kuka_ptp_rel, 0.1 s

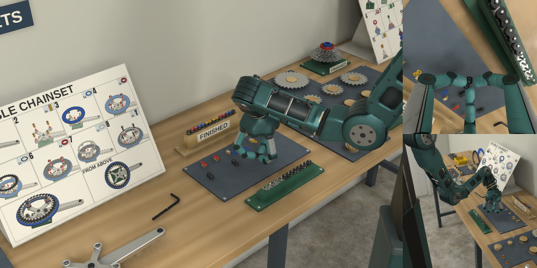R joints -70 15 86 -41 -101 -95, 278 336 30, 0 0 -100, -92 40 0, 13, tips 0 -15 136, 12 7 136, -13 7 136. Torso joints 795. Base. Camera -808 364 843, 82 9 -56, 9 -100 -3

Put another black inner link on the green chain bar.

PTP_REL {A1 -1.32, A2 -4.09, A3 5.95, A4 1.99, A5 4.31, A6 -8.34}
GRIP(0.0)
